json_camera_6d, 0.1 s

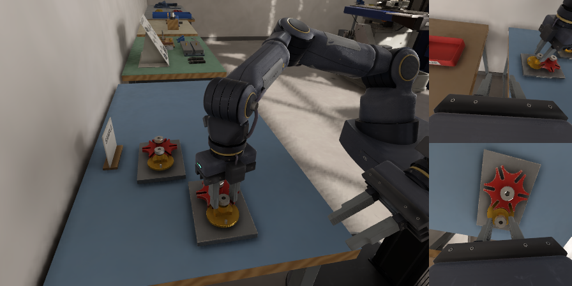R 20 118 544, -2 85 53, 88 -23 41, 35. L 207 136 404, -81 56 17, -19 -53 82, 38. Camera 465, 2 -85 -53
{"right": {"position": [0.020, 0.118, 0.544], "rotation": [-0.469, -0.479, 0.742, 0.883, -0.232, 0.408], "gripper": 0.035}, "left": {"position": [0.207, 0.136, 0.404], "rotation": [-0.550, -0.637, -0.540, -0.190, -0.534, 0.824], "gripper": 0.038}}

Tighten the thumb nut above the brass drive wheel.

{"right": {"position": [0.020, 0.117, 0.545], "rotation": [-0.846, -0.299, 0.442, 0.534, -0.440, 0.722], "gripper": 0.035}, "left": {"position": [0.207, 0.136, 0.404], "rotation": [-0.550, -0.638, -0.540, -0.190, -0.534, 0.824], "gripper": 0.038}}
